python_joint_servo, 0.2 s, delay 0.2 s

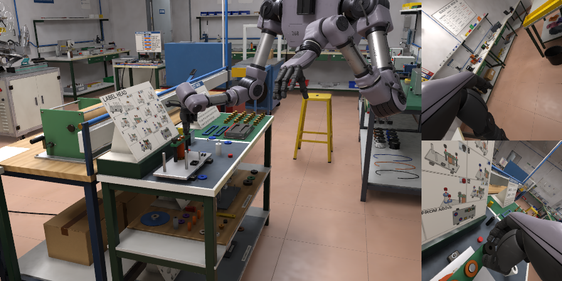R joints 12 6 78 -28 -113 119, 394 -419 940, -2 -4 -100, -61 -79 4, 27, tips 16 26 124, 22 67 125, 5 69 125, -12 43 56, -28 40 51. L joints 14 27 138 -160 104 -172, 438 231 1196, 13 16 -98, -99 11 -12, 96, tips 15 12 123, 26 -105 124, 5 -106 125, -16 -106 122, -40 -102 103. Torso joints 627. Base. Camera 1345 1000 1424, -58 -76 -30, -79 62 -2
right.servo_j([0.216, 0.104, 1.368, -0.490, -1.966, 2.079])
right.gripper.move(0.027)
right.move_thumb(0.016, 0.026, 0.124)
right.move_index(0.022, 0.067, 0.125)
right.move_middle(0.005, 0.069, 0.125)
right.move_ring(-0.012, 0.043, 0.056)
right.move_little(-0.028, 0.040, 0.051)
left.servo_j([0.242, 0.465, 2.403, -2.798, 1.818, -2.993])
left.gripper.move(0.096)
left.move_thumb(0.015, 0.012, 0.123)
left.move_index(0.026, -0.105, 0.124)
left.move_middle(0.005, -0.106, 0.125)
left.move_ring(-0.016, -0.106, 0.122)
left.move_little(-0.040, -0.102, 0.103)
torso.move(0.627)
base.move(0.000, 0.000, 0.000)

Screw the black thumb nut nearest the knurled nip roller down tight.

right.servo_j([0.056, 0.094, 1.557, -0.583, -1.709, 1.677])
right.gripper.move(0.032)
right.move_thumb(0.016, 0.024, 0.124)
right.move_index(0.022, 0.070, 0.125)
right.move_middle(0.005, 0.071, 0.125)
right.move_ring(-0.012, 0.041, 0.061)
right.move_little(-0.027, 0.038, 0.056)
left.servo_j([0.242, 0.463, 2.404, -2.799, 1.819, -2.994])
